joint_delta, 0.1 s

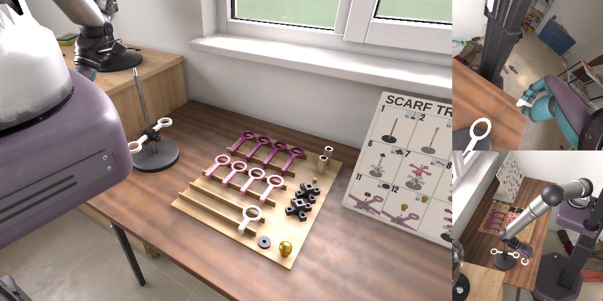R joints -72 67 -22 84 -136 -75 14, 225 359 199, -3 -7 -100, -97 -26 4, 7, tips 15 36 124, 24 57 126, 7 58 125, -10 43 56, -22 42 51. Torso joints 892. Base. Camera 51 -325 563, 55 57 -61, 70 -71 -3

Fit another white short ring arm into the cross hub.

R558576489355475451478493t502515495i498492497m499493497r500499500l501499501 B500500500
